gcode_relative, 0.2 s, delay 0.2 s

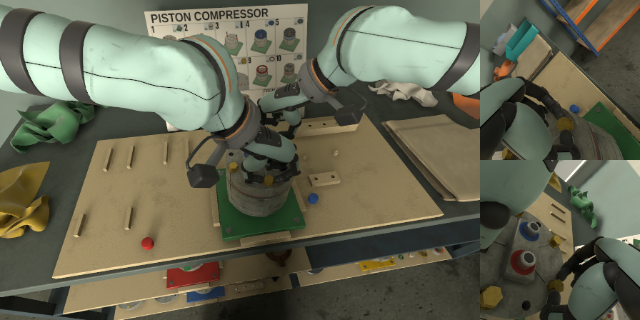R 502 -67 164, 0 -1 -100, 33 94 -1, 7, tips 14 24 90, 15 50 92, 6 37 55. L 403 -53 162, 0 1 -100, -15 99 1, 7, tips 14 -24 90, 17 -50 93, 5 -37 54. Base. Head -1 37. Camera 206 -2 461, 63 -1 -78, -2 -100 0

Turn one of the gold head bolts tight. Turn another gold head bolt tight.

T1 G91 G1 X0.0 Y0.5 Z0.0 A0.0 B-0.1 C17.6 S1.5
T1 M100 (thumb) -0.2 -0.7 -0.4
T1 M100 (index) -0.1 0.3 -0.3
T2 G91 G1 X0.1 Y0.8 Z0.7 A-0.5 B-0.3 C17.8 S2.4
T2 M100 (thumb) 0.0 -1.6 0.0
T2 M100 (middle) 0.0 -0.5 1.0
